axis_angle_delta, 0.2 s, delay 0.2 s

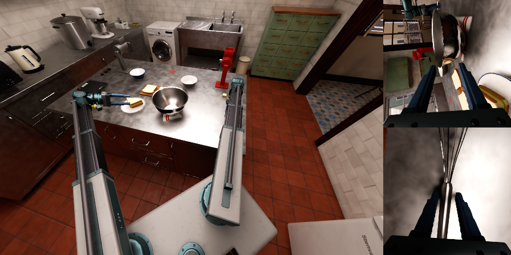R 466 -602 16, -21 18 -96, 63 77 1, 32. L 800 -5 167, -14 -94 -32, -2 33 -94, 44. Camera 28 -39 701, 54 -31 -78, -49 -87 0

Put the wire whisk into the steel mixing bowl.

right position: 0.0 0.0 0.1; rotation: -0.49 -0.87 0.00 0.4; gripper: 0.0
left position: 0.0 -0.1 0.1; rotation: 0.99 -0.14 0.04 0.1
